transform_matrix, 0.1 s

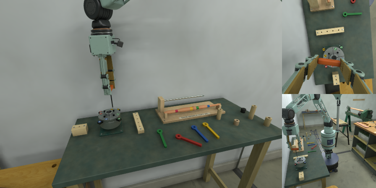R 729 -568 1090, 0 0 -100, 26 97 0, 73. Base. Camera 699 93 1325, -17 -90 -40, -98 21 -4
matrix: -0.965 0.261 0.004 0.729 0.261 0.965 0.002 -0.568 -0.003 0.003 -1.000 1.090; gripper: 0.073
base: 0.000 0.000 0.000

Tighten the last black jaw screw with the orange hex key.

matrix: -0.997 -0.076 0.003 0.731 -0.076 0.997 0.003 -0.568 -0.003 0.003 -1.000 1.097; gripper: 0.064
